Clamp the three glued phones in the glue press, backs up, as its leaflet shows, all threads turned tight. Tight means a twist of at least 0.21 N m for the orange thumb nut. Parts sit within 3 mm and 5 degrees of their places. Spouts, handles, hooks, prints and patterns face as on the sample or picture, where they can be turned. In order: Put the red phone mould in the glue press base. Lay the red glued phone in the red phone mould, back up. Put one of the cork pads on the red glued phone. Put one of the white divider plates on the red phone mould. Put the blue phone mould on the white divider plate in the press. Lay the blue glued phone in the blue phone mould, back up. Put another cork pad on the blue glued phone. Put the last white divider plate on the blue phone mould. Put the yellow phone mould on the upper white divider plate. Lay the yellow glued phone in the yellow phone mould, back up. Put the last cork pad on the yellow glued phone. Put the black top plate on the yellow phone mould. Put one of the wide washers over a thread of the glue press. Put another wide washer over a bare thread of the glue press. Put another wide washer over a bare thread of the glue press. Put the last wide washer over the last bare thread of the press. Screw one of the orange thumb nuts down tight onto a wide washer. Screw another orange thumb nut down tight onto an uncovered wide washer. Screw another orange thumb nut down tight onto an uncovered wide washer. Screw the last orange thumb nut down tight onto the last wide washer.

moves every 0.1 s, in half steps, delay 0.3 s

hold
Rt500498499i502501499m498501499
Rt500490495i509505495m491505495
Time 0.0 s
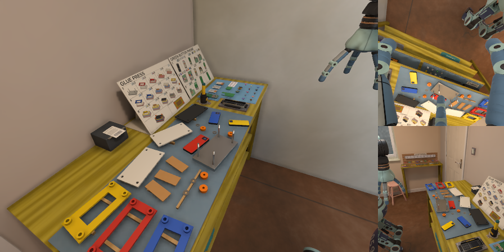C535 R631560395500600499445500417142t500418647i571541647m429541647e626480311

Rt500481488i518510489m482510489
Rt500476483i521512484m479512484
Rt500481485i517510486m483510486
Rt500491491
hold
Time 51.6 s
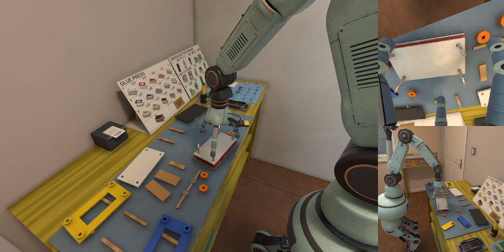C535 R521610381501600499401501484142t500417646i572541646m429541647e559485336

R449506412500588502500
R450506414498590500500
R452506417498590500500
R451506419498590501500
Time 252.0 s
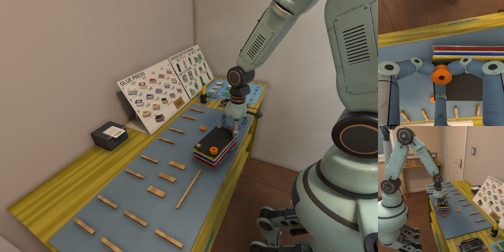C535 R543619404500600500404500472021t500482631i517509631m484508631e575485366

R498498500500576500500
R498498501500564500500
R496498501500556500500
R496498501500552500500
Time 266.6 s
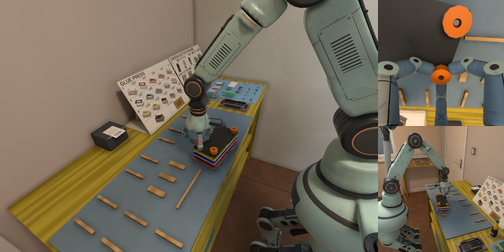C535 R504618385500600500408500462024t500481631i518510631m483510632e559492362

R500502500498608500500
R500502500498608500500
R500502500500608500500
R500502500500608500500
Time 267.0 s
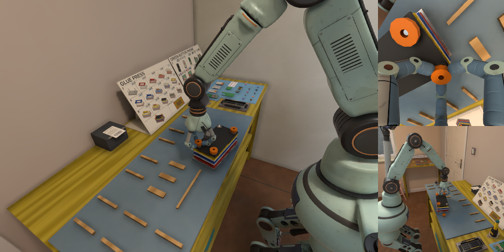C535 R504618385500600500405500531024t500481631i518510631m483510631e559492362

R500502500500606502500
R500502500500606502500
R500502500500608500500i491497496m508495496
R500502500498608500500
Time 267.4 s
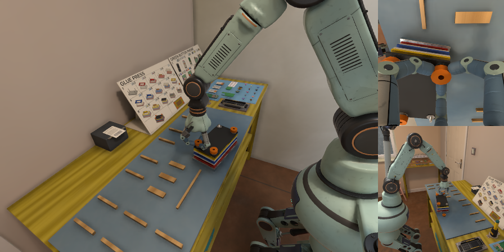C535 R504618385500600500457500590024t500481631i518510631m483510631e559492362

R500502500498608500500
R502502500500608500500
R502502500500608500500
R500502500500608500500
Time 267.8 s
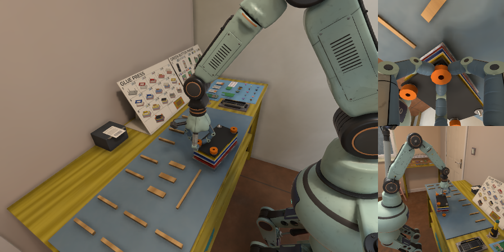C535 R504618385500600500536500593024t500481631i518510631m483510632e559492362

R500502500500608500500
R500502500500610500500
R500502500500600500500
R500502500500562500500
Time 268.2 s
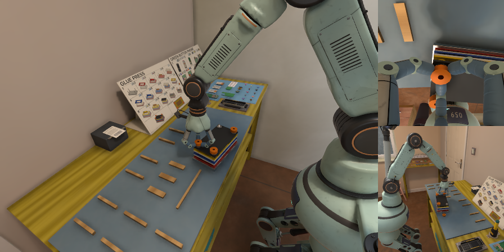C535 R504618385500600500592500538024t500480631i518510631m483510632e559492362

R500502500500524500500
hold
hold
R500502500500496500500t500503499i493498496m506496496
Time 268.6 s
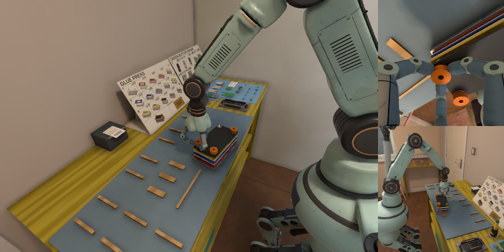C535 R504618385500600500598500481024t500480631i518510631m483510632e559492362

R500502500500490500500t500501500i497499499m502499499
R500502500500478500500t500499500i501500500m499501500
R500502500500462500500t500497500i503501500m498502500
R500502500500432500500t500496500i503502500m498502500
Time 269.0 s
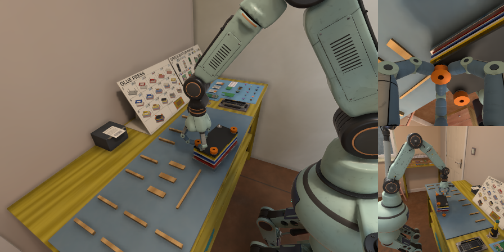C535 R504618385500600500598500483024t500480631i518510631m483510632e559492362

R500502500500404500500
R500500500500392500500i501501500
R500498500502392500500
R500498500502392500500i501500500m498501500
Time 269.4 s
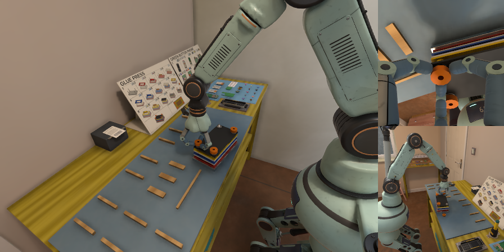C535 R504619385500600500595500530031t500476631i521512632m480511632e558493362

R500500500500392500500t500499501i501500501
R500500500500392500500
R500500500500390500500i501501501m499500501
R500500500500392500500
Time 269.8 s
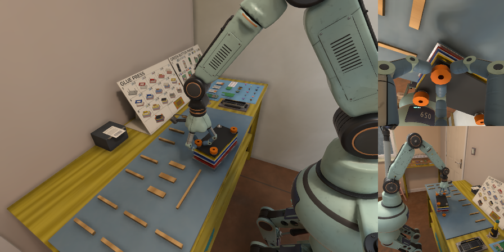C535 R504618385500600500543500590033t500475631i521512632m479512632e559492362

R500500502500392500500
R500500502500390500500
R500500500502390500500
R500500500502392500500
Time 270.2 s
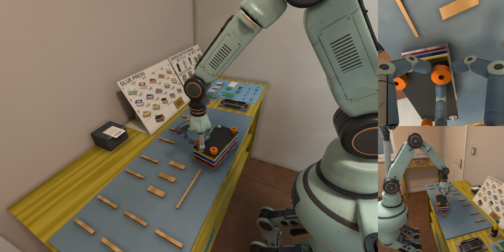C535 R504618385500600500473500596035t500475632i522513633m478512633e559492362

R500500500500390500500
R500500500500392500500
R500500500502390500500
R500498500502392500500
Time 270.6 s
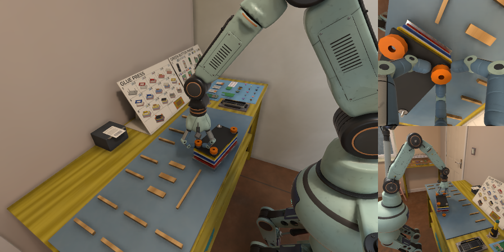C535 R504618385500600500411500546035t500475632i522513633m478512633e559492362

R500498500502392499500
R500500500500390498500
R500502500500392500500
R500500500500392500500
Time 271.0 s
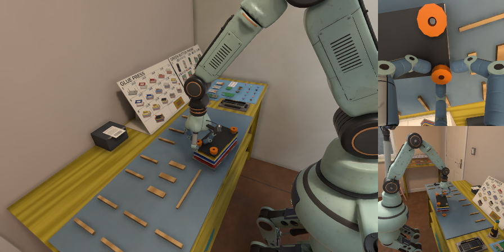C535 R504618385500600500406500466035t500475632i522513633m478512633e559492362

R500500500502390500500
R500500500502390500500
R500500500500390500500
R500500500500392500500
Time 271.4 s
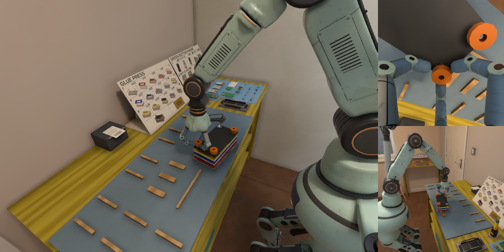C535 R504618385500600500460500408035t500475632i522513633m478512633e559492362

R500500500502392500500
R500498500502392500500
R500498498502398500500
R500500500500436500500
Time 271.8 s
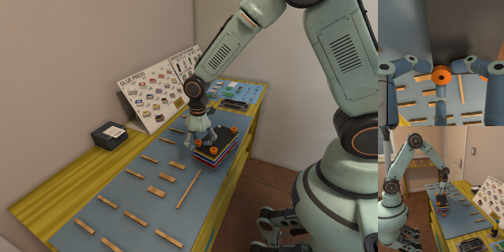C535 R504618385500600500541500409035t500475632i522513633m478512633e559492362

R500502500500478500500
R500500500500496500500
hold
R500500500
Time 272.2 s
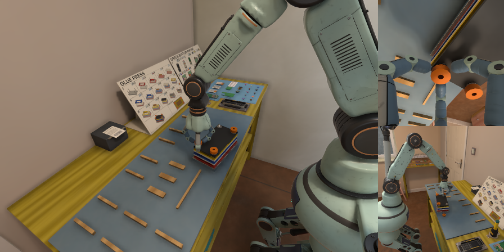C535 R504618385500600500584500446035t500475632i522513633m478512633e559492362

R500500500500502500500t500505501i496497500m505498500
R500500500500504500500
R500500500500508500500t500505500i496497500m505497500
R500500500500520500500t500499500i495498500m502499500
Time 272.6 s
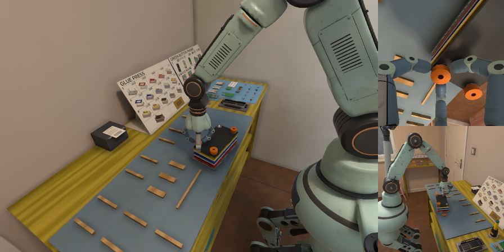C535 R504618385500600500585500447035t500475632i522513633m478512633e559492362

R500500500500536500500i495498500m500500499
R500502500500566500500t500501498i497499498m504497497
R500502500498594500500t500505498i494498496m507495496
R500500500498606500500t500506497i493497495m508494495
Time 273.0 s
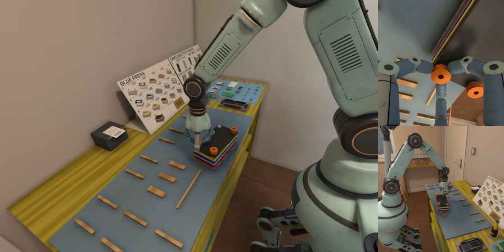C535 R504618385500600500578500438027t500478633i518510633m482511633e559492362

R500500500500608500500i492497495m508494495
R500500500500608500500t500505497i491497495m509494494
R500500500500610500500
R500500502498610500500
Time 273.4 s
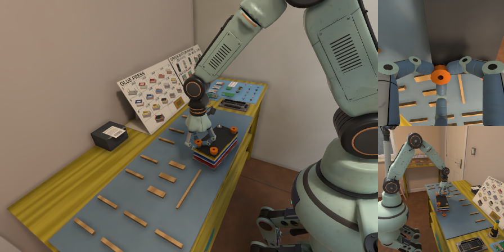C535 R504618385500600500510500401024t500479632i517508632m483511632e559492362

R500498502498610500500
R500498502500610500500
R500500502500610500500
R500500502500608502500
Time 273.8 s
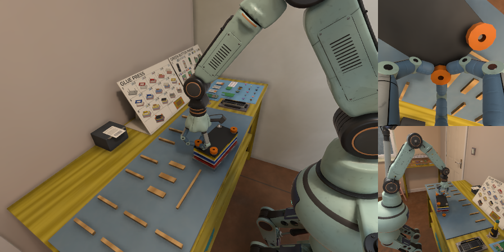C535 R504618385500600500442500418023t500480632i517508632m483511632e559492362

R500498502498608501500
R500498502498610500500
R501500502498608500500
R501500502500608500500
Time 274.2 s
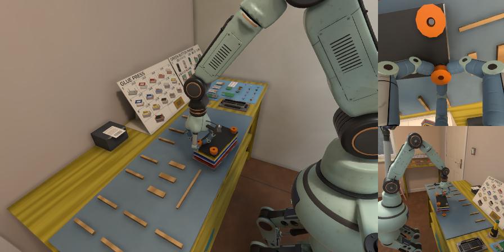C535 R504618385500600500401500487023t500480632i517508632m484511632e559492362

R501498502500608500500
R502500500500608500500
R502500500498610501500i490499495
R502498500498608501500
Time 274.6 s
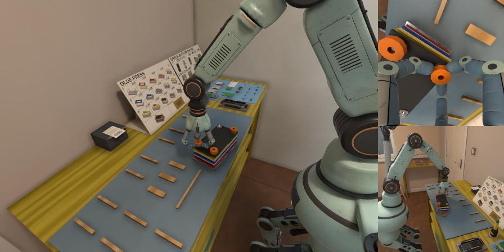C535 R504618385500600500430500571023t500480632i518508632m484511632e559492362

R502500500500608500500
R502500500500610500500
R502498500498610500500
R502500500498610500500
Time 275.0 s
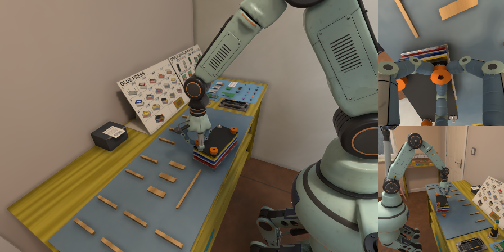C535 R504619385500600500504500600023t500480632i517508632m484511632e559492362

R502500500500610500500
R502498500500610500500
R500500500500610500500
R500500500500608500500
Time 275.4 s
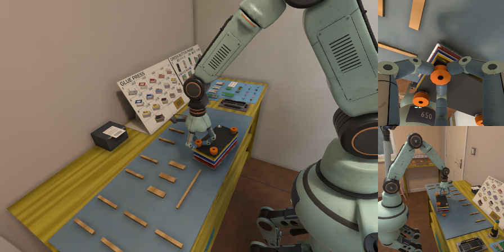C535 R504619385500600500569500572023t500480632i517508632m484511632e559493362

R500498498500602500500
R500500500500564500500
R500500500
Rt500504498i492500496m507494495
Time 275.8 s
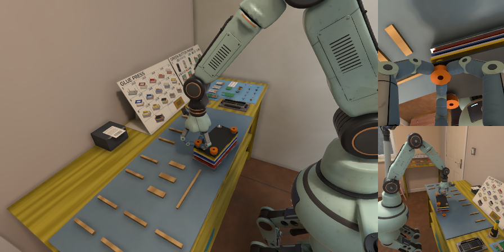C535 R504619385500600500600500499023t500480632i517508632m483511632e558493362

Rt500503498i493501497m506495496
Rt500502499i495500498m505496497
R500498500500498500500t500501499i498500499m502499499
R500500500500492500500t500499500i501500500m500501500
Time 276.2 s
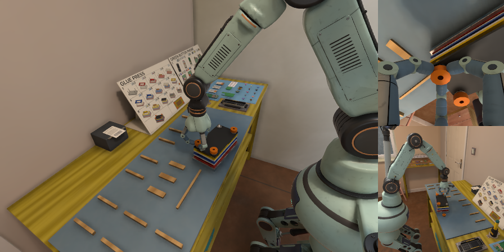C535 R504619385500600500598500480024t500480632i517508632m483511632e558493362

R500500500500480500500t500497500i503501500m498502500
R500500498500464500500t500496500i504502500m497502500
R500500498500434500500
R500500500500406500500
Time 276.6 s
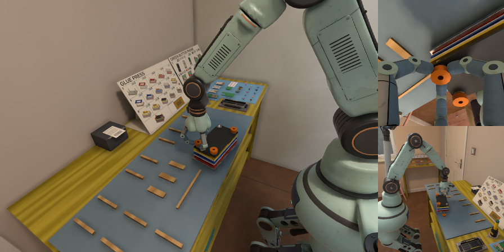C535 R504619385500600500599500485026t500478632i518509632m482511632e558493362

R500500500500394500500i501502500m499500500
R500500500500392500500t500500501m499500500
R500500500500392500500
R500500500500392500500m499500500
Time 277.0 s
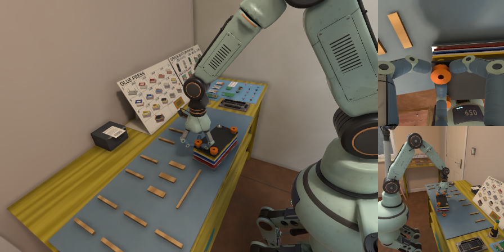C535 R504619385500600500587500549033t500475632i521511632m479513633e559493362

R500500500502392500500
R500498500502390500500
R500498500500390500500
R500500500500390500500
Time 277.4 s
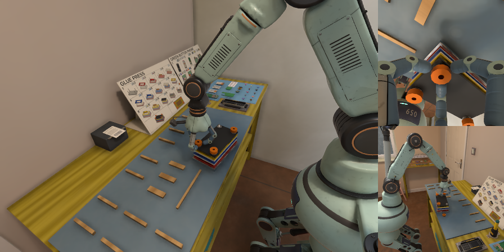C535 R504619385500600500525500597034t500475633i522512632m478513633e559492362

R500500500500392500500
R500500500500392500500
R500500500500392500500
R500500500502392500500
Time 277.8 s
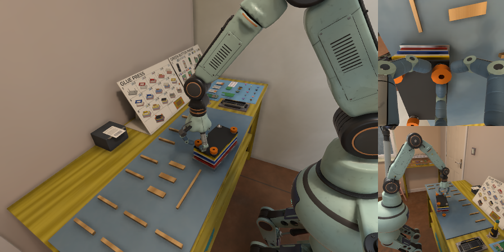C535 R504618385500600500454500589034t500475633i522512632m478513633e559492362

R498500501502390500500
R498500500500390498500
R500500500500390498500
R500500500500392500500
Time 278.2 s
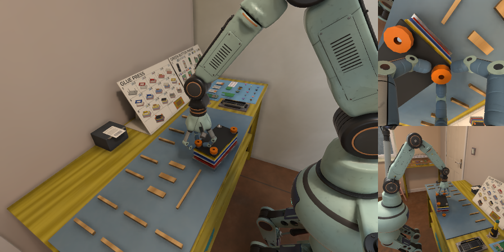C535 R504618385499600500404499528034t500475633i522512632m478513633e559492362

R500500500502392500500
R500500500502392500500
R500500498500390500500
R500500500500392500500
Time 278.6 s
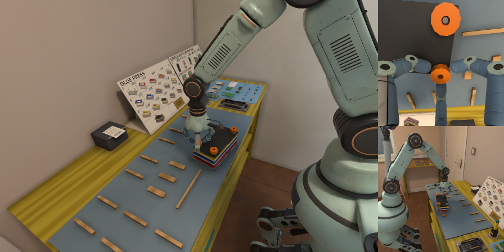C535 R504618385500600500414500448034t500475633i522512632m478513633e559492362

R500500500502392500500
R500500500502390500500
R500498500500392500500
R500500500500392500500
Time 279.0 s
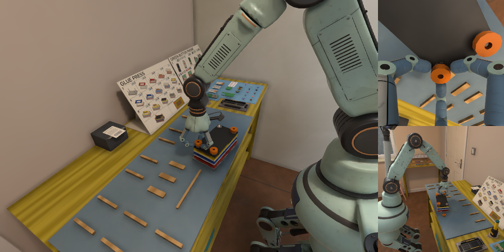C535 R504618385500600500479500402034t500475633i522512632m478513633e559492362

R500500500502390500500
R500500500502400500500
R500500500500438500500
R500500500500478500500
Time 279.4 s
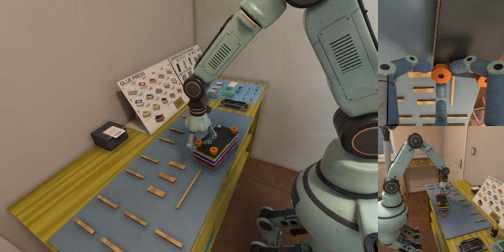C535 R504618385500600500558500418034t500475633i522512632m478513633e559492362

R500500500500496500500
hold
hold
R500500500500504500500t500505500i496498500m504497500
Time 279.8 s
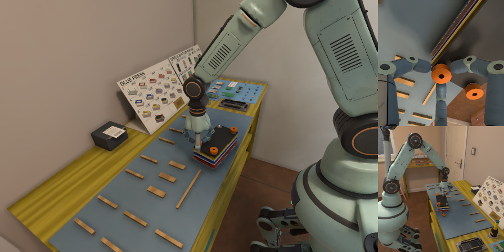C535 R504618385500600500584500446034t500475633i522512632m478513633e559492362

R500500500500508500500
R500500500500520500500t500505500i496498500m504497500
R500500500500536500500t500504500i500500501m505498500
R500500500500566500500t500499499i499500499m501500499
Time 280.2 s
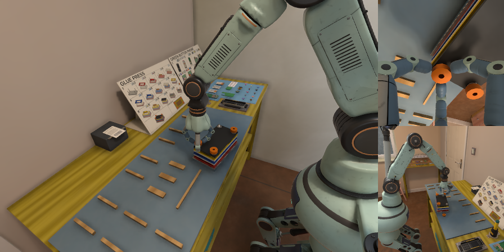C535 R504618385500600500583500444028t500478633i519511632m480511633e559492362

R500500500500594500500t500501498i495498497m504497497
R502500500498606500500t500503497i492496495m506495495
R502500500498610500500t500506496i490495494m508494494
R500500500500610500500i492496495m508496495
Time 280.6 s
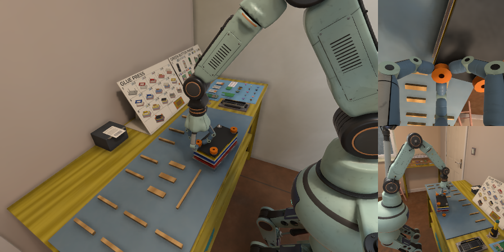C535 R504618385500600500557500418026t500479633i519511633m482511633e559492362

R500500500500608500500
R500498500498608500500m507496496
R500498498498608500500
R500498498500608500500
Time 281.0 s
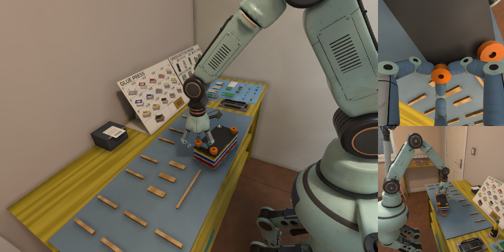C535 R504618385500600500469500405024t500480632i517510631m483509631e559492362

R500498498500610500500
R500498498500608500500
R500498498500610500500
R500498498500608502500
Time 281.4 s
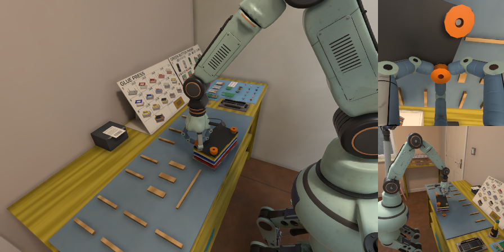C535 R504618385500600500414500449024t500480632i517510631m483509632e559493362

R500498498498608501500
R500498498498610500500
R499500498500610500500t500505498i493495496
R499498498500608500500
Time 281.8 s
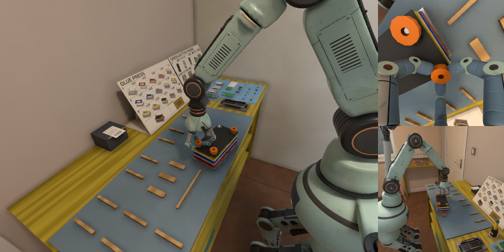C535 R504618385500600500404500528024t500480631i517510631m483509632e559492362

R499498498500608500500
R499500498500610500500
R499500498500608502500
R499498498500608502500
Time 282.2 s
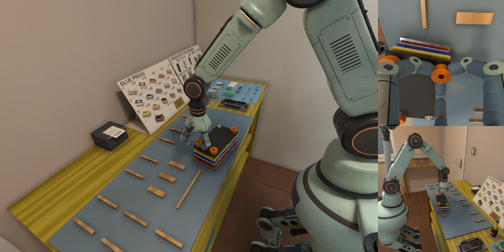C535 R504618385500600500465500594024t500480632i517510632m483509632e559493362

R498498500500610500500
R498500500500608500500
R498500500500610500500
R498500500500610502500
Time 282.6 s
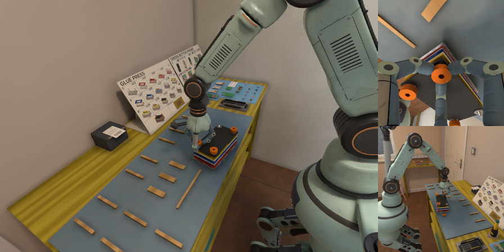C535 R504618385500600500535500594024t500480632i517510632m483510632e559492362

R498500500500608502500
R498500500498608500500
R498500500498602500500
R500500500500564500500i492494495
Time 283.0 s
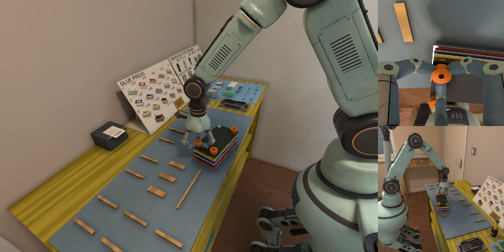C535 R504619385500600500596500529024t500480632i518510632m483509632e559492362

hold
R500500500500504500500
hold
Rt500504498i494496496m505497497
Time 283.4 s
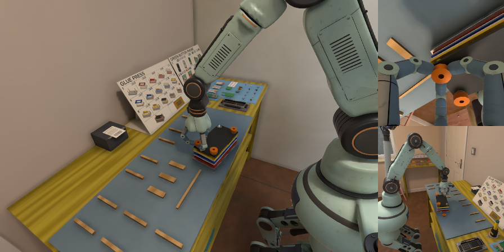C535 R504619384500600500598500480024t500480632i518509632m483509632e559492362

R500500500500496500500t500501499i498499499m502499499
R500500500500492500500t500499500i501500500m499500500
R500500500500480500500t500497500i503501500m497502500
R500500500500464500500t500496500i503502500m497502500
